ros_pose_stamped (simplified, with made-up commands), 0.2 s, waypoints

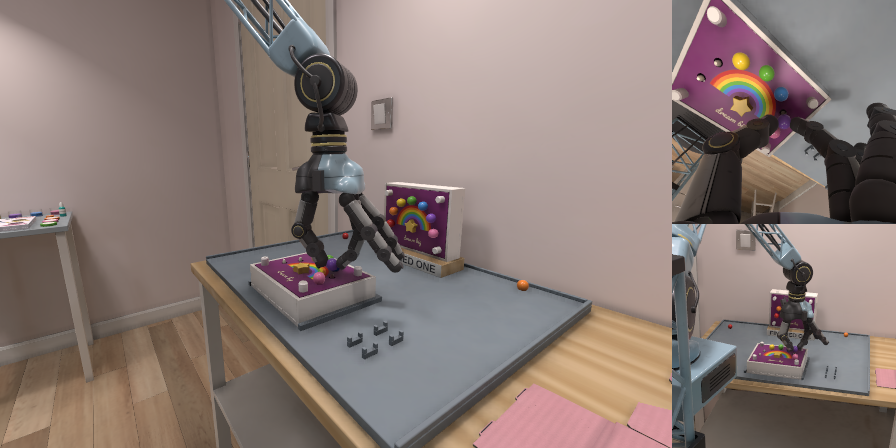R 726 -56 104, 1 -1 -100, 77 -64 2, 14, tips 0 -20 176, 30 111 167, 0 18 178, -30 113 167. Camera 521 -548 280, 39 90 -22, 92 -40 -1
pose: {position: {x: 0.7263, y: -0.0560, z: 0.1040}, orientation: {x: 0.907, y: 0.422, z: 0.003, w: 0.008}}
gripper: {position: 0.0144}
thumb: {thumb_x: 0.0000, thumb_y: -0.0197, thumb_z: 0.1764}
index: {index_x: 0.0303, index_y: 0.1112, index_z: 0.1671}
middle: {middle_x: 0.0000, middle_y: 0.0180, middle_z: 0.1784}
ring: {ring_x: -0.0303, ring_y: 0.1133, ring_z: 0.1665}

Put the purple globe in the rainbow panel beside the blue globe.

pose: {position: {x: 0.7256, y: -0.0554, z: 0.1028}, orientation: {x: 0.906, y: 0.422, z: 0.003, w: 0.009}}
gripper: {position: 0.0005}
thumb: {thumb_x: 0.0000, thumb_y: -0.0156, thumb_z: 0.1744}
index: {index_x: 0.0303, index_y: 0.1109, index_z: 0.1674}
middle: {middle_x: 0.0000, middle_y: 0.0111, middle_z: 0.1763}
ring: {ring_x: -0.0303, ring_y: 0.1171, ring_z: 0.1634}
